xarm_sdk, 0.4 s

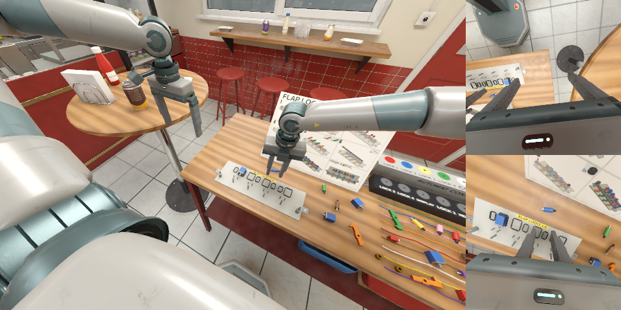R 519 66 69, 1 1 -100, 24 -97 -1, 38. L 429 408 230, 0 0 -100, 0 100 0, 128. Base. Camera 125 40 574, 59 32 -75, 48 -88 0
right.set_servo_cartesian([519.1, 65.9, 68.8, -179.6, -0.6, 13.7])
right.set_gripper_position(251)
left.set_servo_cartesian([429.3, 407.6, 229.7, -179.9, -0.1, -180.0])
left.set_gripper_position(850)
base.move(0.0, 0.0, 0.0)

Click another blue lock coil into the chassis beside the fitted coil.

right.set_servo_cartesian([543.5, -71.3, 70.0, -180.0, -0.5, 28.4])
left.set_servo_cartesian([429.0, 408.0, 229.6, -179.9, -0.1, -179.9])
base.move(0.0, 0.1, 0.0)
